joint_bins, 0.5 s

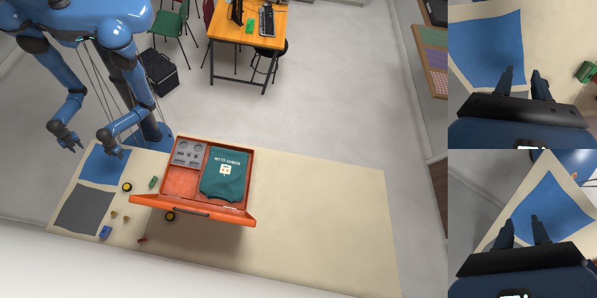R joints -13 -10 121 -1 -106 -35, 376 -148 138, 9 1 -100, -75 66 -6, 38. L joints -21 -8 120 0 -106 4, 373 106 138, 9 -3 -100, 28 96 0, 39. Torso joints 779. Base. Camera 794 766 1377, -43 -3 -90, -18 98 5

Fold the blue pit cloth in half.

122 113 128 129 140 97 102 119 115 128 128 138 70 97 128 128 128 128
